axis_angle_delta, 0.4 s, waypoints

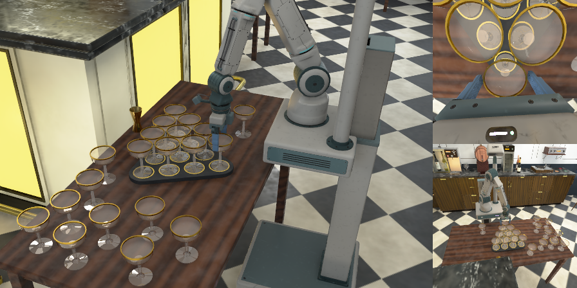R 333 201 130, 0 0 -100, 4 -100 0, 97. Base. Camera -89 1542 1015, 26 -80 -54, -95 -31 1

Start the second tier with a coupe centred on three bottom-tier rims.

position: 0.4 0.1 4.2; rotation: 0.00 -0.02 1.00 4.0; gripper: 10.1
base: 0.0 0.0 0.0
